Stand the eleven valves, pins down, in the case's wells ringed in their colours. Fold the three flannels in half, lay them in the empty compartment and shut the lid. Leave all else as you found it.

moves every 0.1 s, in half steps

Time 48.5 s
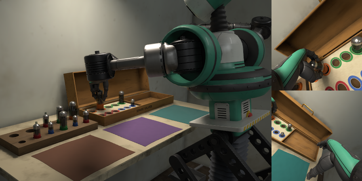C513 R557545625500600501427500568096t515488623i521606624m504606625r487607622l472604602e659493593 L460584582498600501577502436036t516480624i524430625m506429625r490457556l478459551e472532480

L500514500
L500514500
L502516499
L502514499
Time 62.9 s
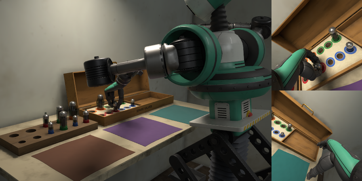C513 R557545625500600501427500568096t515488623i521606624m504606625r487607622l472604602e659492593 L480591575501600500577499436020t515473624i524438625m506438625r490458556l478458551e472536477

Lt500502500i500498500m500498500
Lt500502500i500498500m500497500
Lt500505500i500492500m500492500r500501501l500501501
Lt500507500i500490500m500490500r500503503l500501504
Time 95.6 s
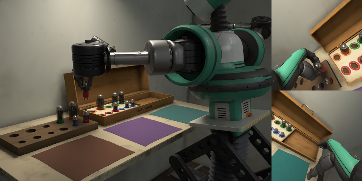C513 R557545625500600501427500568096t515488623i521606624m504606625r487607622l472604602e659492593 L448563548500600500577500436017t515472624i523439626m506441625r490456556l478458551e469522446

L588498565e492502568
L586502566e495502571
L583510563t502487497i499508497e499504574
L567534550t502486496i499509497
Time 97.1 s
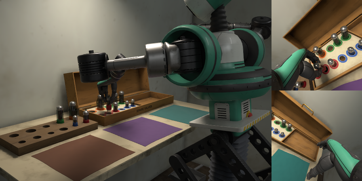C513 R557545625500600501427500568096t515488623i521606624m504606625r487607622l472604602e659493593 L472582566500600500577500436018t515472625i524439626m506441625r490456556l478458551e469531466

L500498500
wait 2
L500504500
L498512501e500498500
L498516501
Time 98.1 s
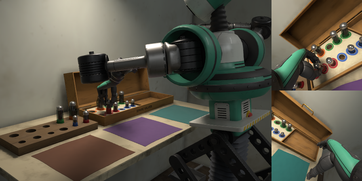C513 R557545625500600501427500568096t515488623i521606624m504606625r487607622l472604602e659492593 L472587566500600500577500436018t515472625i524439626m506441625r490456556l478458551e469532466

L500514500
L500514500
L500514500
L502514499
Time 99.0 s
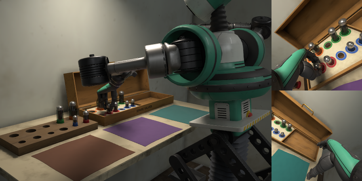C513 R557545625500600501427500568096t515488623i521606624m504606625r487607622l472604602e659492593 L472592566500600500577500436018t515472625i524439626m506441625r490456556l478458551e470534467

Lt501492498i499506498m500502499
Lt500497500i500502500m500501500
Lt500501500i500499500m500499500
Lt500501500i500499500m500499500
Lt500502500i500498500m500498500
Lt500502500i500497500m500497500
Lt500505500i500493500m500492500r500501501l500501501
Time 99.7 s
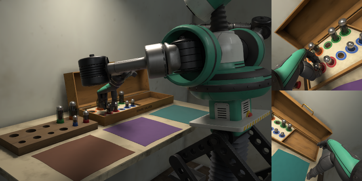C513 R557545625500600501427500568096t515488623i521606624m504606625r487607622l472604602e659492593 L472592566500600500577500436024t515475625i524436626m506437625r490457556l478458551e470534467

Lt500508500i500489500m500488500r500501502
Lt500505500r500501505l500501504
Li500496499r500503505l501501503
Lr500502506l501501506
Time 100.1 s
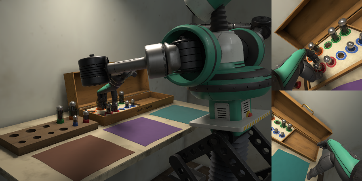C513 R557545625500600501427500568096t515488623i521606624m504606625r487607622l472604602e659492593 L472592566500600500577500436040t515481625i524427625m506426625r490459561l478460554e470534467

Lt500499500r500501505
Lr500500504l501501504
Ll500500502
hold
Ll500500501
hold
L500496500
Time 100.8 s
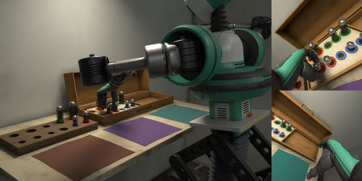C513 R557545625500600501427500568096t515488623i521606624m504606625r487607622l472604602e659492593 L472592566500600500577500436039t515480625i524427625m506426625r490460566l478461560e470534467

L500486500
L500470500
L500448500
L499430498e494468496
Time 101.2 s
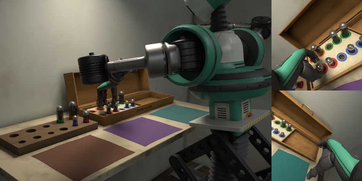C513 R557545625500600501427500568096t515488623i521606624m504606625r487607622l472604602e659492593 L472586566500600500577500436039t515480625i524427625m506426625r490460566l478461560e469532466

L491424489e494462490
L481428475
L461452449
L445480426
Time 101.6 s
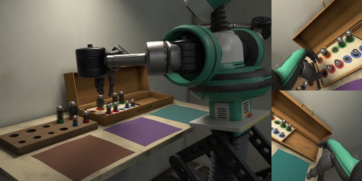C513 R557545625500600500427500568096t515488623i521606624m504606625r487607622l472604602e659493593 L468572560499600500577500436039t515480625i524427625m506426625r490460566l478461560e468526460

L436496414
L435498412
L438498413e517486412
L438500415
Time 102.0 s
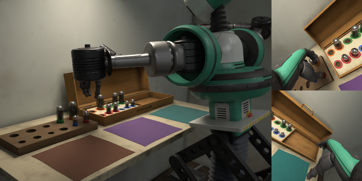C513 R557545625500600500427500568096t515488623i521606624m504606625r487607622l472604602e659493593 L454571543500600500577500436039t515480625i524427625m506426625r490460566l478461560e470524440

L438502415
L440508419
L455526439
L470546460
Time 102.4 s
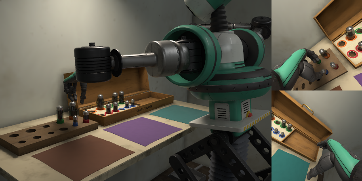C513 R557545625500600500427500568096t515488623i521606624m504606625r487607622l472604602e659493593 L443573528500600500577500436039t515480625i524427625m506426625r490460566l478461560e475523426

L488562481
L496566495
L500560500
L502548499
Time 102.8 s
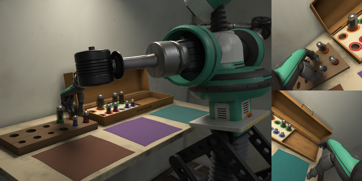C513 R557545625500600501427500568096t515488623i521606624m504606625r487607622l472604602e659493593 L440587525500600500577500436039t515480625i524427625m506426625r490460566l478461560e476526425

L502536499
L502526499
L500514500
L500504500
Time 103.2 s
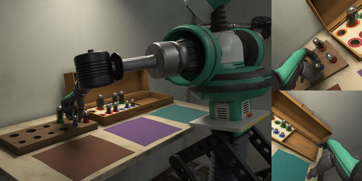C513 R557545625500600501427500568096t515488623i521606624m504606625r487607622l472604602e659493593 L441593525500600500577500436039t515480625i524427625m506426625r490460566l478461560e476528426

hold
hold
Lt500493500i500504501m500505500
hold
Lt500494500i500505500m500505500
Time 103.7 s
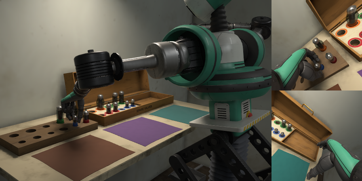C513 R557545625500600501427500568096t515488623i521606624m504606625r487607622l472604602e659493593 L441593525500600500577500436033t515477625i524428626m506429625r490460566l478461560e476528426

Lt500494500i500507500m500505500
L500500500t500495500i500507500m500505500
Lt500495500i500506500m500505500
Lt500494500i500507500m500505500
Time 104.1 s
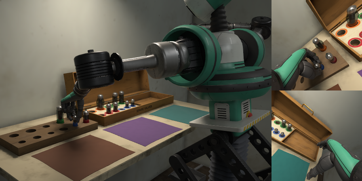C513 R557545625500600501427500568096t515488623i521606624m504606625r487607622l472604602e659493593 L441593525500600500577500436018t515469625i524437626m506436625r490460566l478461560e476528426

Lt500494500i500507500m500505500
Lt500499499i499502499m500505500
Lt501494498i499504498m500501499
Lt501488496i499506498m500503498r500500498l501500498
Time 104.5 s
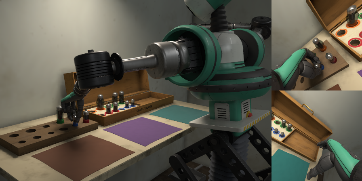C513 R557545625500600501427500568096t515488623i521606624m504606625r487607622l472604602e659493593 L441593525500600500577500436014t515468625i524440626m506439626r490460566l478461560e476528426

Lt502483495i499507498m500504497r500500497
Lt502485496i498508498m500506498l501499497
Lt502486496r500500497
Lm499506497r500500497l501500497
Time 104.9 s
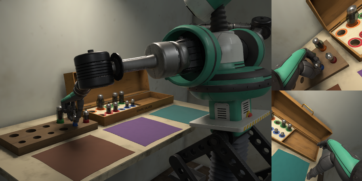C513 R557545625500600501427500568096t515488623i521606624m504606625r487607622l472604602e659493593 L441593525500600500577500436012t515466625i524440626m506439625r490460563l479460557e476528426

Li498509497m499507497r500500497l500500498
Lt502486495r500500497l500500498
L500492500t502485495r500499497l500500498
L500480500l500499498
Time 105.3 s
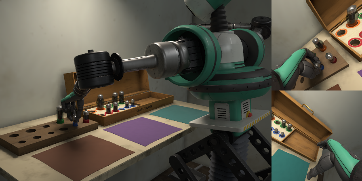C513 R557545625500600501427500568096t515488623i521606624m504606625r487607622l472604602e659493593 L441592525500600500577500436012t515466624i524440626m506439625r490460559l479460554e476528426

L500466500r500499498l500499498
L500456500
L500442500
L501422502r499499499l500499499e500474496
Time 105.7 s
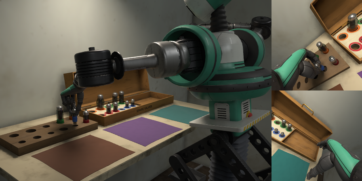C513 R557545625500600501427500568096t515488623i521606624m504606625r487607622l472604602e659493593 L441583525500600500577500436012t514466624i524440626m506439625r490459557l478459552e476526425

L510414513e495478509
L526416535e487484525
L545442559r500498499
L559470577
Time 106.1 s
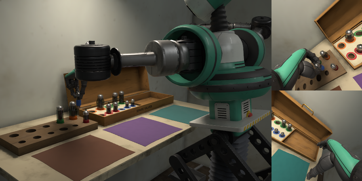C513 R557545625500600501427500568096t515488623i521606624m504606625r487607622l472604602e659492593 L446567531500600500577501436012t514466624i524440626m506439625r490458556l478458551e474522430

L567492587
L569498591
L568500591e480502597
L570500588e487498597
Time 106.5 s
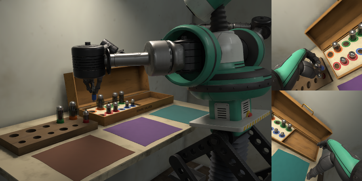C513 R557545625500600501427500568096t515488623i521606624m504606625r487607622l472604602e659492593 L460567549500600500577500436012t514466624i524440626m506439625r490457556l478458551e469523448

L570500588e494500598
L570500588e501502600
L568498589e509502603
L570498588e515502602
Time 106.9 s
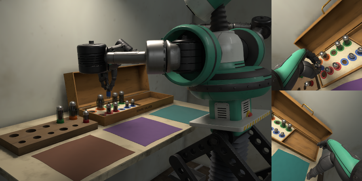C513 R557545625500600501427500568096t515488623i521606624m504606625r487607622l472604602e659492593 L474566568500600500577500436012t514466624i524440626m506439625r490457556l478458551e469523469

L565510583e521504595
L557530574e525512581
L541548552502500499500e521522556
L521566524e513530525
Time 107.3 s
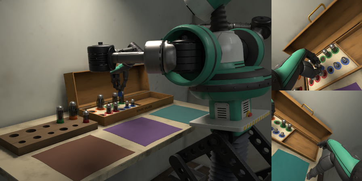C513 R557545625500600501427500568096t515488623i521606624m504606625r487607622l472604602e659492593 L487572583500600499577500436012t514466624i524440626m506439625r490457556l478458551e474525487

L506568504e504528505
L500548500e504520498
L499528498
hold
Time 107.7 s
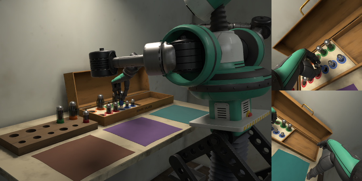C513 R557545625500600501427500568096t515488623i521606624m504606625r487607622l472604602e659492593 L487583584500600500577500436012t514466624i524440626m506439625r490457556l478458551e475530487

hold
hold
hold
L502504499502500504500
L504508498504500505500
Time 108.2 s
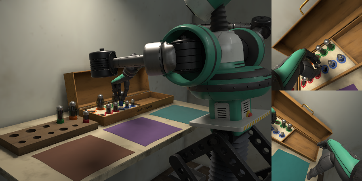C513 R557545625500600501427500568096t515488623i521606624m504606625r487607622l472604602e659492593 L487583584499600500577501436012t514466624i524440626m506439625r490457556l478458551e475530487

L506512498504500505500
L504514498
L502516499501500502500
L500516500
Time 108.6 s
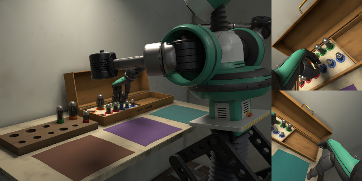C513 R557545625500600501427500568096t515488623i521606624m504606625r487607622l472604602e659492593 L488586583497600502577504436012t514466624i524440626m506439625r490457556l478458551e475532487

L500514500
L502514499
L501516497
L499518498
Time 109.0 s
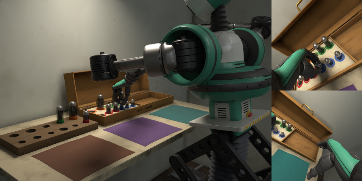C513 R557545625500600501427500568096t515488623i521606624m504606625r487607622l472604602e659492593 L488590583497600502577504436012t514466624i524440626m506439625r490457556l478458551e475534487

L500516500
L500512500
L500506500
hold
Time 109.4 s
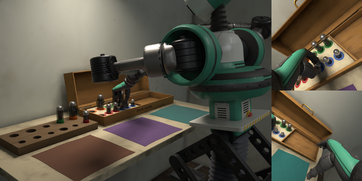C513 R557545625500600501427500568096t515488623i521606624m504606625r487607622l472604602e659492593 L488592583497600502577504436012t514466624i524440626m506439625r490457556l478458551e476535487

hold
Lt501489497i499507498m500505498
L500500500t500496499i500503499m500502499
Lt500501500i500499500m500499500
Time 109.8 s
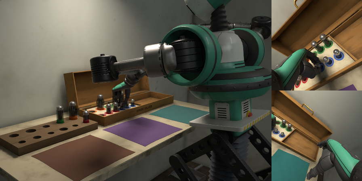C513 R557545625500600501427500568096t515488623i521606624m504606625r487607622l472604602e659492593 L488592583497600502577504436013t514467625i524440626m506439625r490457556l478458551e476535487

Lt500501500i500498500
Lt500501500i499498500m500498500
Lt500502500i499498500m500497500
Lt501506500i500494500m500494500r500501501l500501501
Lt501510500i500490500m500490500r500501502l500500503
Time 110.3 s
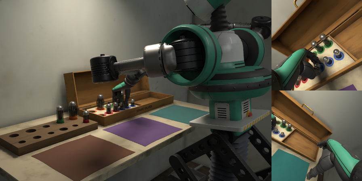C513 R557545625500600501427500568096t515488623i521606624m504606625r487607622l472604602e659492593 L488593583497600502577504436020t514470625i524436626m506434625r490457556l478459551e476535487

Li500492499m500493500r500501505l500501504
Lm501497500r500503505l501503504
Lr500502506l501502504
Lr500501505l501501504
